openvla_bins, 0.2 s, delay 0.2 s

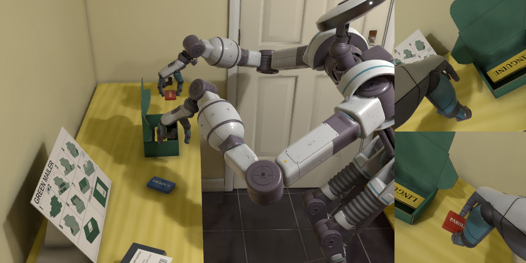R -130 -185 2172, 1 86 52, -100 4 -5, 31, tips 21 22 153, 22 91 155, 9 56 78. L -94 35 1805, 1 85 52, 100 -5 7, 56, tips 21 -6 154, 22 -110 155, 8 -54 93. Base. Camera 1902, -1 -85 -52

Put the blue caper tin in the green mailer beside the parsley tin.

129 140 108 128 128 128 33 128 128 128 128 128 128 128 128 128 122 138 115 133 101 117 121 128 128 128 128 128 128 128 128 128 128 128 128
